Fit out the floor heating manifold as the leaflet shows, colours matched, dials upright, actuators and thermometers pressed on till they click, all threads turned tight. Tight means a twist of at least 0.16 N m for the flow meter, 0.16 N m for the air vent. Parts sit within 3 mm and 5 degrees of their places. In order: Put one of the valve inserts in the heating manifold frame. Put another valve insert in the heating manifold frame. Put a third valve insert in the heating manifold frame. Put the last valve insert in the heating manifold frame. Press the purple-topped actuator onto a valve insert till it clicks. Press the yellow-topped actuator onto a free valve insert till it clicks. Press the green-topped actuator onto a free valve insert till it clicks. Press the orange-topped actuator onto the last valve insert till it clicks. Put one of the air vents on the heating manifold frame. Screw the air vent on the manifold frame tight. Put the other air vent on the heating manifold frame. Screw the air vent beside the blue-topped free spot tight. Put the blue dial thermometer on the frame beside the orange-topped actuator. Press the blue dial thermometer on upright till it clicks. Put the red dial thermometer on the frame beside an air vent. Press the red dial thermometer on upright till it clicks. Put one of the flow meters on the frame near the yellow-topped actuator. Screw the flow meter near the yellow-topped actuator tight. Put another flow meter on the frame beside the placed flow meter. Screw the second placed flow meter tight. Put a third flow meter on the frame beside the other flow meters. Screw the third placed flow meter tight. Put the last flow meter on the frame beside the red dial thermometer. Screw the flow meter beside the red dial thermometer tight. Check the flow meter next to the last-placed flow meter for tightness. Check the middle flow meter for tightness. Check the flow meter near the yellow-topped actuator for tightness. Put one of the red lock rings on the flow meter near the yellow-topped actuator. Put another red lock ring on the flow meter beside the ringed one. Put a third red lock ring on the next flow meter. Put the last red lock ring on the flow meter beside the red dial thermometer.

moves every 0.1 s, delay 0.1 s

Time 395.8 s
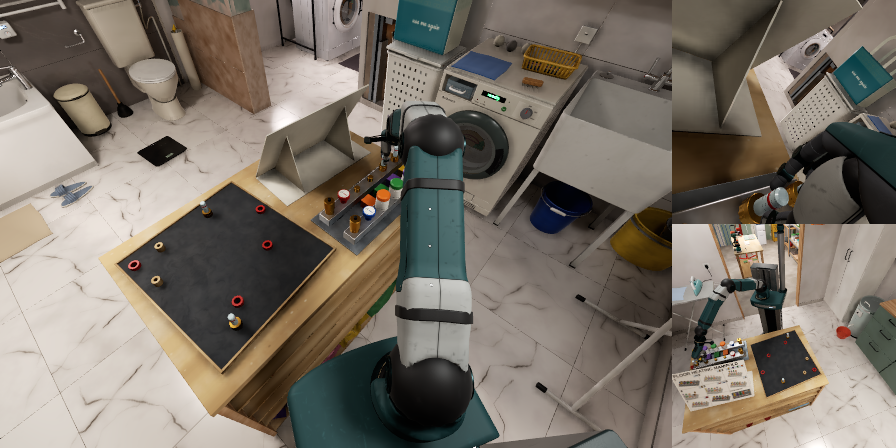C552 R539668457500600500506500600006t505531624i526560625m506545569e536575350 E482552

Rt504512498i498489497
Rt511515497i493484495
Rt514510498
Ri495489496
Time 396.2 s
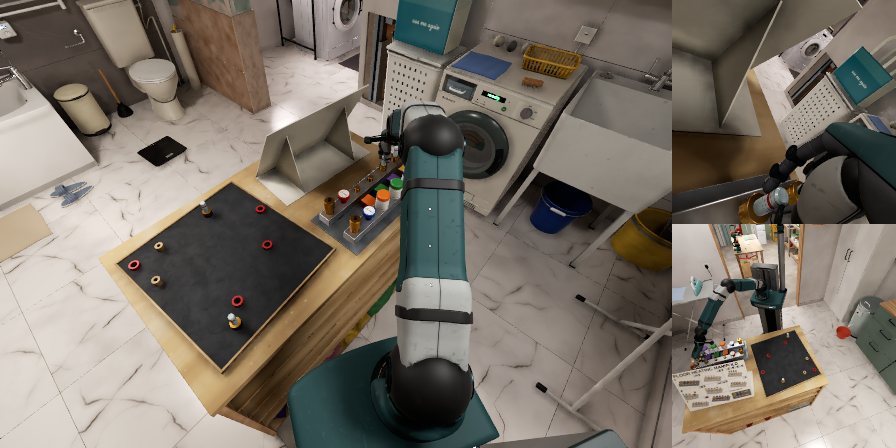C552 R539668457500600500506500600000t506538623i526554625m506545569e536575350 E482552

Rt512510497i495489495
Rt512511496i495488494
Rt512513495
Rt512514494i496486493
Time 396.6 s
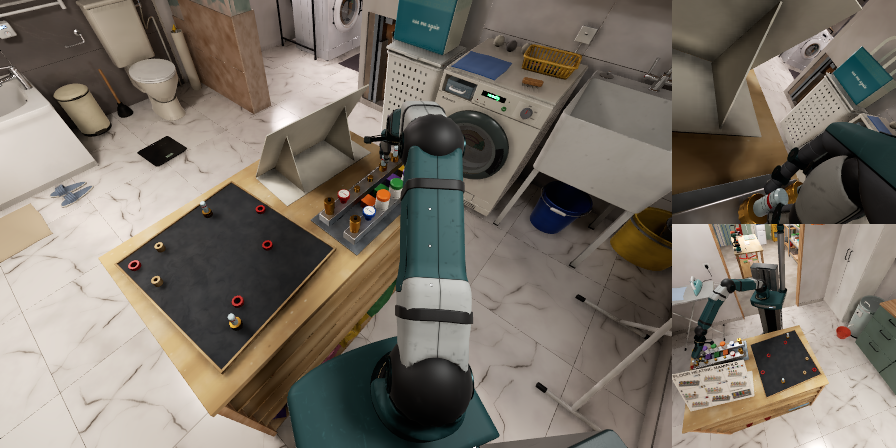C552 R539668457500600500506500600000t509535624i523556625m506545569e536575350 E482552

Rt512515494i496486493
hold
Rt511517494
Rt505499500i498500500
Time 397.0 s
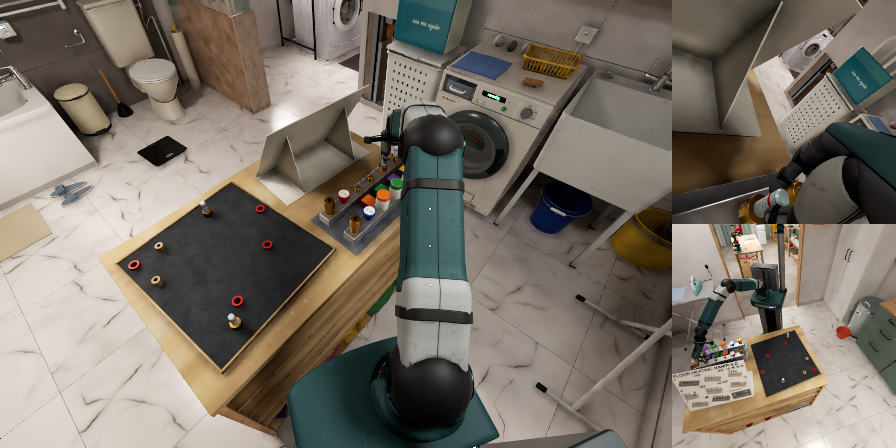C552 R539668457500600500506500600003t514534624i517558625m506545569e536575350 E482552

Rt503497500i498503500
Rt502495500i498504500
Rt499496499i500503499
Rt494498500i505501500
